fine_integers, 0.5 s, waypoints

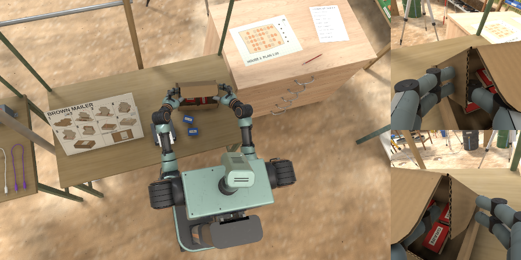R 625 -127 128, 81 38 -45, 36 -92 -13, 44, tips 0 -29 145, 12 33 147, -12 32 146. L 640 83 132, 75 -49 -45, -48 -87 14, 0, tips 0 8 145, 12 -8 146, -12 -8 146. Base. Camera -67 204 1601, 31 -11 -95, -18 -98 6
62496,-12687,12782,-24188,-3624,-14398,4422,0,-2852,14545,1152,3320,14666,-1151,3242,14630,64018,8286,13179,23435,-5008,13757,0,0,801,14460,1151,-822,14612,-1151,-785,14582,0,0,0

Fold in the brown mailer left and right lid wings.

61808,-13055,13178,-24186,-3645,-14394,5479,0,-3652,14545,1152,3580,14629,-1151,3542,14630,63987,8138,12653,23466,-5170,13532,0,0,-1603,12959,1151,1275,13713,-1152,919,13703,8,-8,-4
